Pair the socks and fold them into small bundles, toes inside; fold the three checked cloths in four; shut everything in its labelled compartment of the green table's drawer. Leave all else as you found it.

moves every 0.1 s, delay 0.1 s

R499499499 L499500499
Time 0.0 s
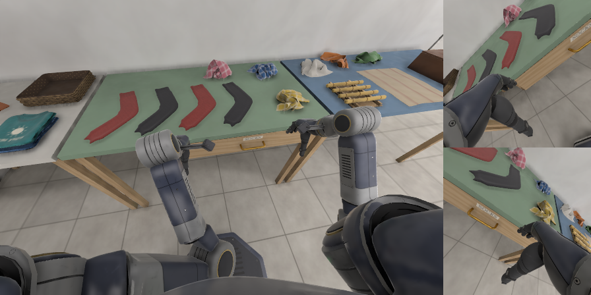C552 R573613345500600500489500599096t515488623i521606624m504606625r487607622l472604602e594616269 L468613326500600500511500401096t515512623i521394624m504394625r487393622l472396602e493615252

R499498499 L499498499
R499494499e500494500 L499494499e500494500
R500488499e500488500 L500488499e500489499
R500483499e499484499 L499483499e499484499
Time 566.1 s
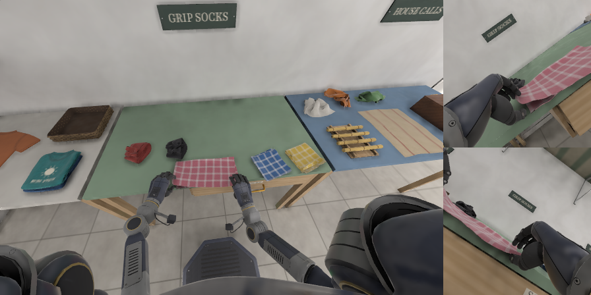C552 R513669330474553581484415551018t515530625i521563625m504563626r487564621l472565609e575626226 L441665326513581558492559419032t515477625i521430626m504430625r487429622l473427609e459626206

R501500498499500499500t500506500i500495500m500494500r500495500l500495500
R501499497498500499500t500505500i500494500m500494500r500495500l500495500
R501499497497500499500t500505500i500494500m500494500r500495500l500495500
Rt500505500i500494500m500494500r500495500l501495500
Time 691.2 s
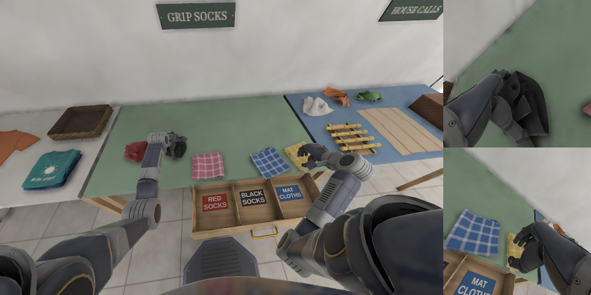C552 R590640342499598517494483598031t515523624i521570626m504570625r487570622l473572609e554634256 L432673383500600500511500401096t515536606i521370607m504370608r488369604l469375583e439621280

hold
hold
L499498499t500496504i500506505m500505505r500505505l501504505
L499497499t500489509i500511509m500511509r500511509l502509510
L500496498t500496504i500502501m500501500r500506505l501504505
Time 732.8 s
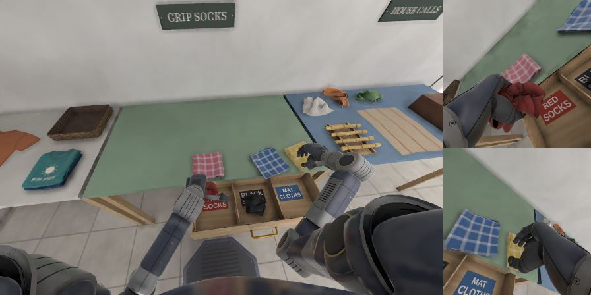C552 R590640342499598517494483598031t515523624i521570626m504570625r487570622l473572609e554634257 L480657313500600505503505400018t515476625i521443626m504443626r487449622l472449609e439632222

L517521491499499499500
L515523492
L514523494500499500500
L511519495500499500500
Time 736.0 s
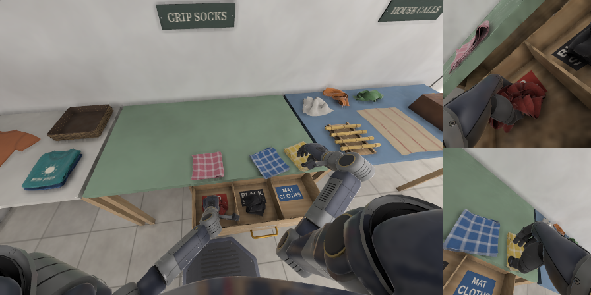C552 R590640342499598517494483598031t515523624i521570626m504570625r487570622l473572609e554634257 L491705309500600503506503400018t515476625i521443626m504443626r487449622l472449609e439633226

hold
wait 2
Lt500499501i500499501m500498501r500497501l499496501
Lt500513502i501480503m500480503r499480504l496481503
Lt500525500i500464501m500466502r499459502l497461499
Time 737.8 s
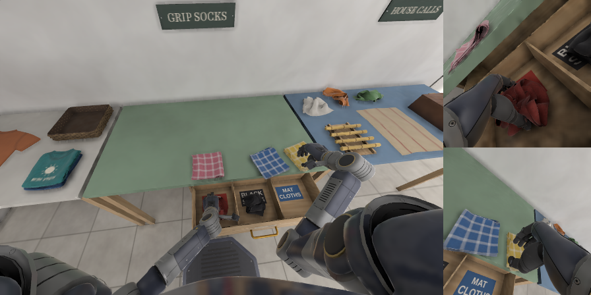C552 R590640342499598517494483598031t515523624i521570626m504570625r487570622l473572609e554634257 L490705309500600503507503400085t515501626i521401626m504401626r488403622l472403605e439633226

Lt500504499i500496499r500501500
Lr500502500l500501501
hold
Lt500501500
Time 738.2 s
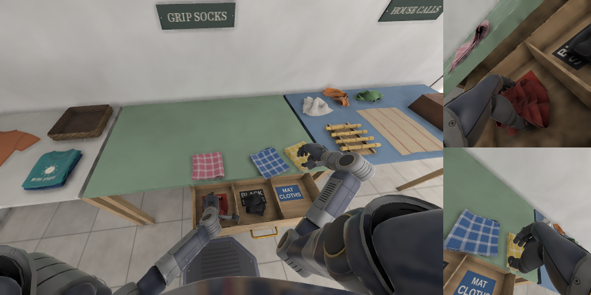C552 R590640342499598517494483598031t515523624i521570626m504570625r487570622l473572609e554634257 L490705309500600503507503400089t515505625i521400626m504402625r488404622l472403606e439633226

hold
Lt500501500i500499500
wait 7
L500499499
hold
hold
hold
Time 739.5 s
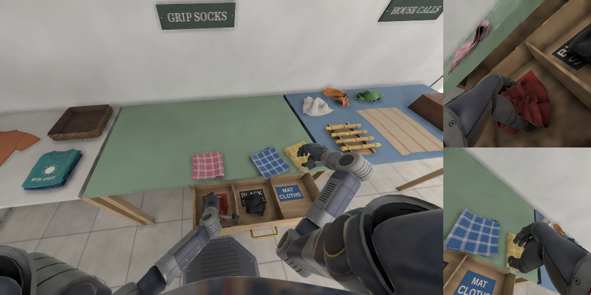C552 R590640342499598517494483598031t515523624i521570626m504570625r487570622l473572609e554634257 L491705309500600503507503400091t515507625i521399626m504402625r488405622l472404607e439633226

Lt500501500
L499499500t500503499i500497499m500497500r500497500l500497499
Lt500507497i500493497m500492498r500490499l500493497
Lt500511495i500490495m500488497r500485497l500491495
Lt500509496i500490495m500489497r500486497
Li500492496l500494496
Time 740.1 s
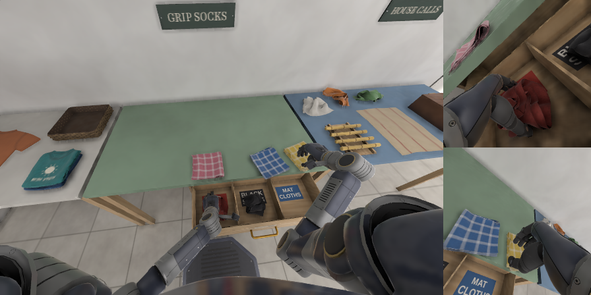C552 R590640342499598517494483598031t515523624i521570626m504570625r487570622l473572609e554634257 L490705309500600503507503400096t515515621i521395624m504392623r488393620l472396603e439633226

Lr500497499l500495496
hold
hold
L500499499
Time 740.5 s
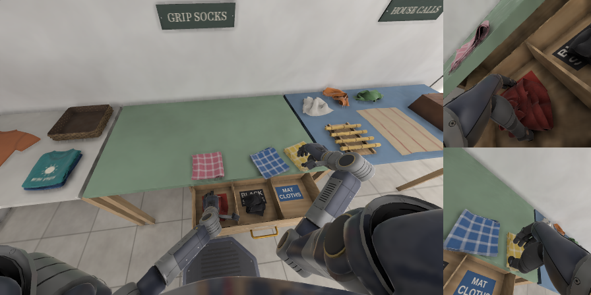C552 R590640342499598517494483598031t515523624i521570626m504570625r487570622l473572609e554634257 L490705309500600503507503400096t515518620i521392623m504388622r488388618l472391598e439633226

L500498499
L500497499
L499497499
L499497499
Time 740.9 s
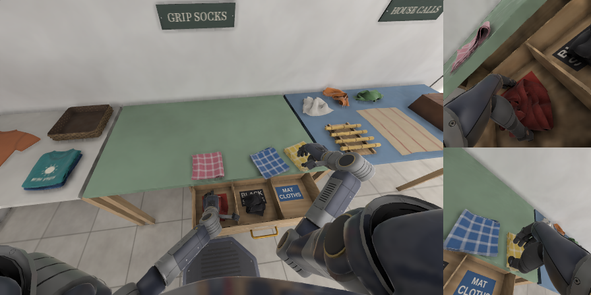C552 R590640342499598517494483598031t515523624i521570626m504570625r487570622l473572609e554634257 L491704309500600503506503400096t515518620i521392623m504388622r488387618l472390598e439633226

L499497499
L500495499
L500493499
L500490499
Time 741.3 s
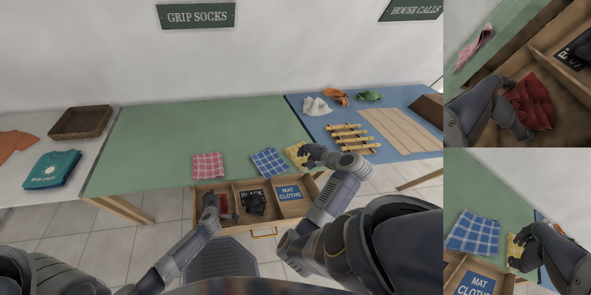C552 R590640342499598517494483598031t515523624i521570626m504570625r487570622l473572609e554634257 L491702309500600503507503400096t515518620i521392623m504388622r488387618l472390598e439633225

L499487499
L499483500
L499481500
L500479499
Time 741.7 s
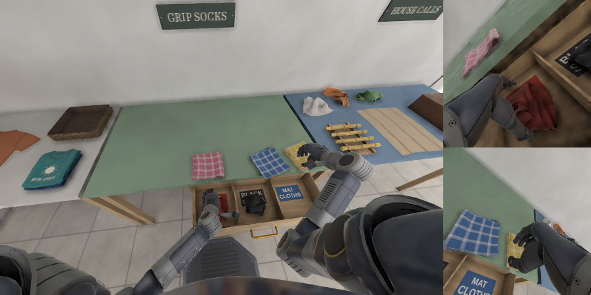C552 R590640342499598517494483598031t515523624i521570626m504570625r487570622l473572609e554634257 L490696309500600503507503400096t515518620i521392623m504388622r488387618l472390598e438632224

L500479499
L500485499
hold
hold
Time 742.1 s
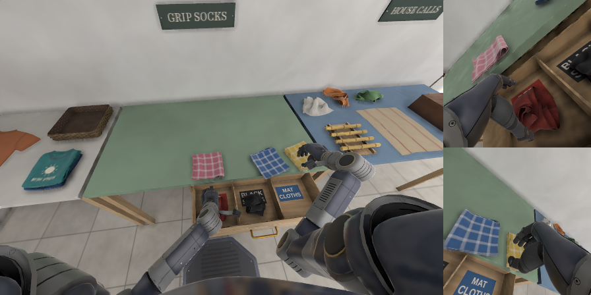C552 R590640342499598517494483598031t515523624i521570626m504570625r487570622l473572609e554634257 L490689309500600503507503400096t515518620i521392623m504388622r488387618l472390598e438632223

L499492499500501500500
L499483499500502500500
L499475498500503500500
L498470497500503500500
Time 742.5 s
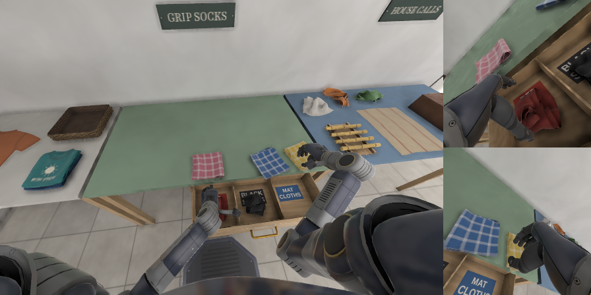C552 R590640342499598517494483598031t515523624i521570626m504570625r487570622l473572609e554634257 L490684309500600503504503400096t515518620i521392623m504388622r488387618l472390598e438632222

L497468498500503500500
L497469498500503500500
L496472499501504500500
L495476499501506500500
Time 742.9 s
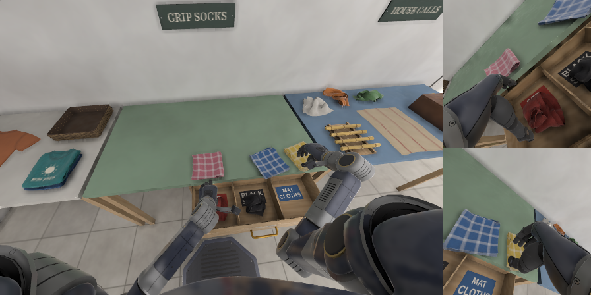C552 R590640342499598517494483598031t515523624i521570626m504570625r487570622l473572609e554634257 L489670308500600504499504400096t515518620i521392623m504388622r488387618l472390598e437632221

L493479499502510499500
L489480499503514499500
L484481499504516499500
L481482500505516498500
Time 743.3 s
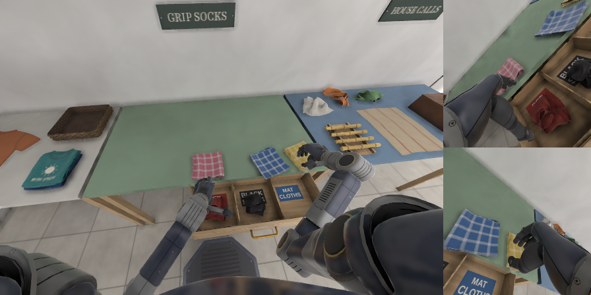C552 R590640342499598517494483598031t515523624i521570626m504570625r487570622l473572609e554634257 L486661308502600507482507402096t515518620i521392623m504388622r488387618l472390598e437630217

L479484500505516498500
L476485501505516499500
L475487501505517499500
L475488500504517498500
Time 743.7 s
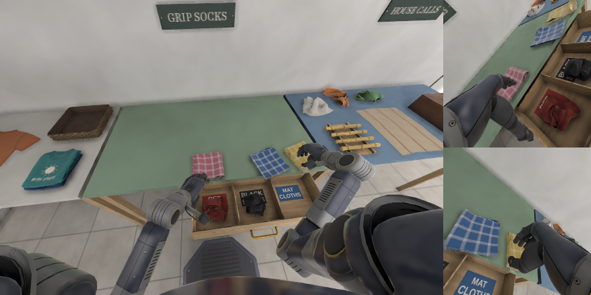C552 R590640342499598517494483598031t515523624i521570626m504570625r487570622l473572609e554634257 L476654309507599513459515410096t515518620i521392623m504388622r488387618l472390598e436628209

L476489500504516498500
L477491500504516498500
L477492500504516497500
L477492500503516496500
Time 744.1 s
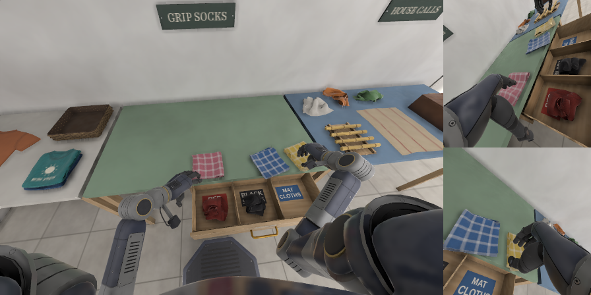C552 R590640342499598517494483598031t515523624i521570626m504570625r487570622l473572609e554634257 L466650310514598516439522424096t515518620i521392623m504388622r488387618l472390598e438628210

L477493500503516496500
L476493500503516496500
L475494500503516495500
L476495500502517495500
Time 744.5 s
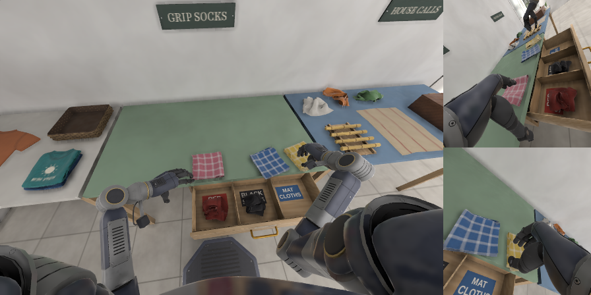C552 R590640342499598517494483598031t515523624i521570626m504570625r487570622l473572609e554634257 L456646310524595517425530441096t515518620i521392623m504388622r488387618l472390598e444632220

L475495499502517496500
L476496500502515496500
L483496501502511497500e498499534
L490497501501507499500e489500514
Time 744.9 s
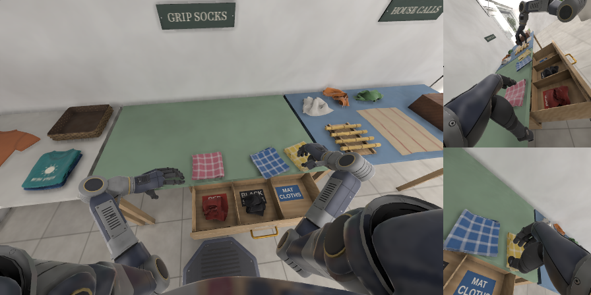C552 R590640342499598517494483598031t515523624i521570626m504570625r487570622l473572609e554634257 L446644311535592515416538462096t515518620i521392623m504388622r488387618l472390598e449634241

L492499499500504500500e485500503
L493500498500504500500e484500500
L494499500501504499500e483499499
L493499501501504499500e481499498
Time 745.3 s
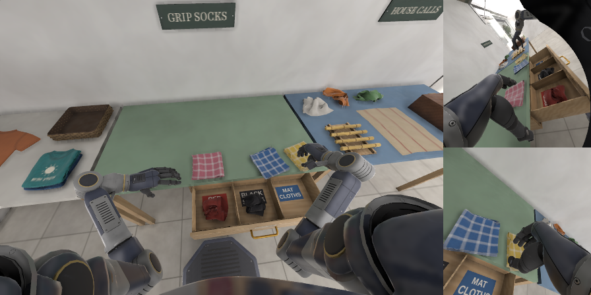C552 R590640342499598517494483598031t515523624i521570626m504570625r487570622l473572609e554634257 L443644311537592513413539469096t515518620i521392623m504388622r488387618l472390598e443634244

L492500498500504499500e480499496
L490501497500505498500e478498497
L488501498501507498500e476496499
L491500498501505499500e482497500
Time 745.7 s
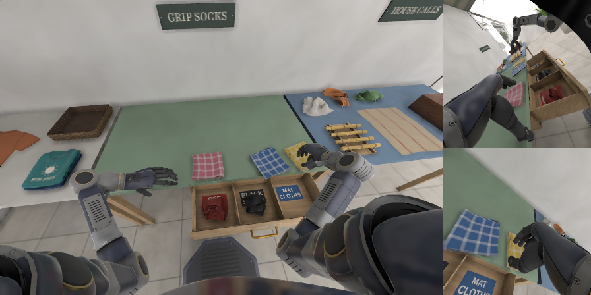C552 R590640342499598517494483598031t515523624i521570626m504570625r487570622l473572609e554634257 L439644311540591511412542476096t515518620i521392623m504388622r488387618l472390598e434633243

L496500498
hold
hold
hold
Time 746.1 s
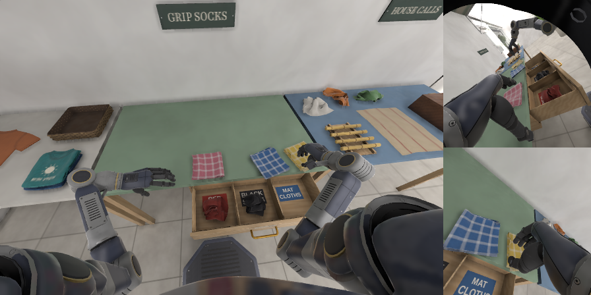C552 R590640342499598517494483598031t515523624i521570626m504570625r487570622l473572609e554634257 L437644310541591510412542479096t515518620i521392623m504388622r488387618l472390598e430632243

hold
R496500500500496500500t500498500i500502500m500502500r500502500l500502500
R493500500499492499500
R490500501498488499500r500502500
R487501502498485499500i500501500
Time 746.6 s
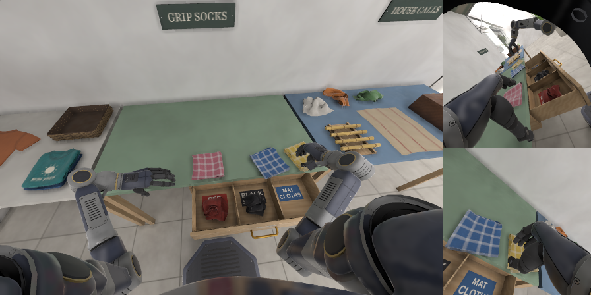C552 R589640342499599517488483598034t515522624i521571626m504571625r487572622l473574609e555633258 L437644310541591510412542479096t515518620i521392623m504388622r488387618l472390598e430632243

R485501502498484499500
R485502502498483499500
R485502502498482499500
R485502502498482500500
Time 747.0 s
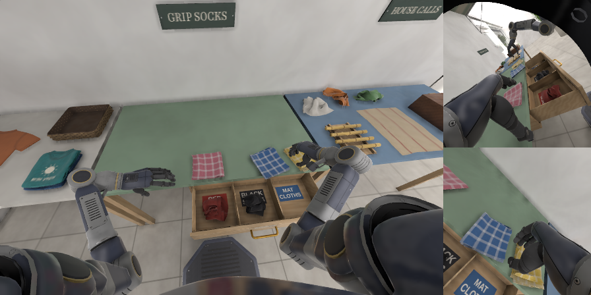C552 R583641344497599513465487593035t515522624i521572626m504572626r487573622l473574609e558633261 L437644310541591510412542479096t515518620i521392623m504388622r488387618l472390598e430632243

R486502502498483500500
R486503502498483499500
R486503502498483499500
R486503503498483499500
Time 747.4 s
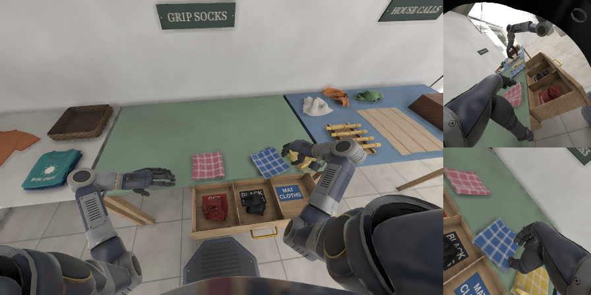C552 R576642345495600508441490580035t515522624i521572626m504572626r487573622l473574609e561631266 L437644310541591510412542479096t515518620i521392623m504388622r488387618l472390598e430632243

R486504502498483499500
R486504502499483498500
R486503502499483498500
R486504502499483498500
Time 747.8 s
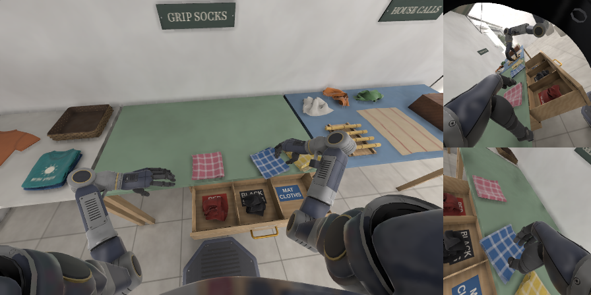C552 R570644346496600504422494562035t515522624i521572626m504572626r487573622l473574609e564630271 L437644310541591510412542479096t515518620i521392623m504388622r488387618l472390598e430632243

R486504502499483497500
R486505502499483497500
R486505502500483498500
R486506501500483498500
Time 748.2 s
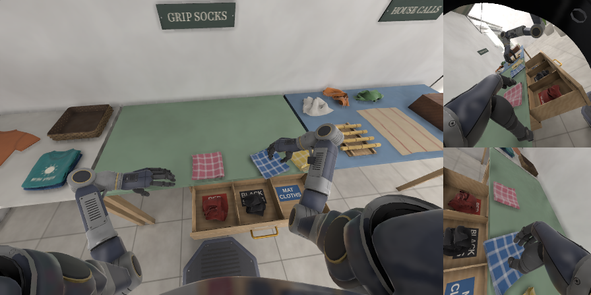C552 R564646347499600502408498540035t515522624i521572626m504572626r487573622l473574609e566628275 L437644310541591510412542479096t515518620i521392623m504388622r488387618l472390598e430632243

R487506502500483497500
R487507502499483497500
R487508502499483498500
R488508502499483498500
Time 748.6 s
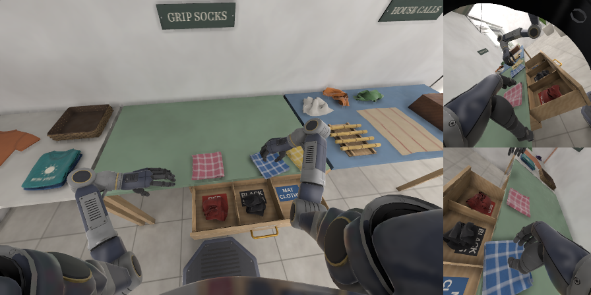C552 R558649348503600501401502514035t515522624i521572626m504572626r487573622l473574609e567626280 L437644310541591510412542479096t515518620i521392623m504388622r488387618l472390598e430632243

R489508502500483498500
R490509502500483498500
R490511502500484497500
R491513502500485497500
